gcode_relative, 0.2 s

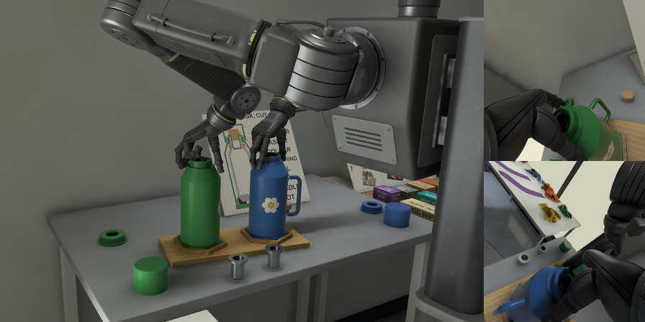R 413 -29 207, 0 -1 -100, -12 99 -1, 81, tips 13 -8 104, 20 86 105, 5 87 105, -8 34 55, -18 33 50. L 467 133 206, 0 -1 -100, -88 -48 1, 81, tips 13 8 104, 20 -86 105, 5 -86 105, -8 -34 55, -18 -33 50. Base. Camera -402 738 501, 74 -62 -26, -63 -77 3

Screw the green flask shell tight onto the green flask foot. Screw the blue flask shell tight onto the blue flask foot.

T1 G91 G1 X0.5 Y0.1 Z0.0 A0.0 B0.5 C16.2 S80.6
T2 G91 G1 X-0.2 Y1.6 Z0.0 A0.1 B-0.2 C24.3 S80.4
